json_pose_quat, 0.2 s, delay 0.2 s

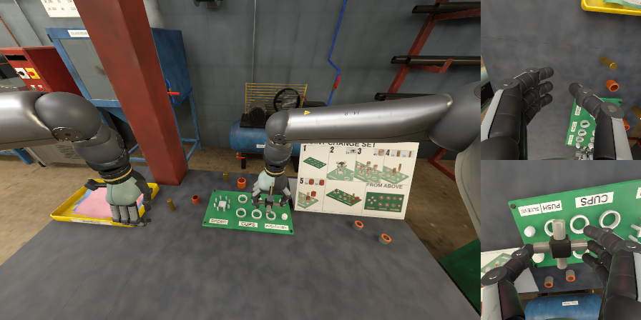R 522 -58 86, 0 0 -100, 7 100 0, 74, tips 0 -47 145, 23 40 146, 0 45 147, -23 39 147. L 388 318 155, 0 0 -100, 100 1 0, 23, tips 0 21 145, 23 -19 146, 0 -19 146, -23 -19 146. Base. Head 6 37. Camera 141 10 560, 79 8 -61, 10 -100 0
{"right": {"position": [0.522, -0.058, 0.086], "rotation": [0.000, 0.037, 0.999, -0.002], "gripper": 0.074, "thumb": [0.000, -0.047, 0.145], "index": [0.023, 0.040, 0.146], "middle": [0.000, 0.045, 0.147], "ring": [-0.023, 0.039, 0.147]}, "left": {"position": [0.388, 0.318, 0.155], "rotation": [0.001, 0.704, 0.710, 0.001], "gripper": 0.023, "thumb": [0.000, 0.021, 0.145], "index": [0.023, -0.019, 0.146], "middle": [0.000, -0.019, 0.146], "ring": [-0.023, -0.019, 0.146]}, "base": [0.000, 0.000, 0.000], "head": [0.098, 0.650]}

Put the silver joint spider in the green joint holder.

{"right": {"position": [0.534, 0.014, 0.085], "rotation": [-0.002, 0.022, 1.000, 0.000], "gripper": 0.059, "thumb": [0.000, -0.044, 0.145], "index": [0.023, 0.039, 0.146], "middle": [0.000, 0.039, 0.147], "ring": [-0.023, 0.040, 0.147]}, "left": {"index": [0.023, -0.018, 0.146]}}
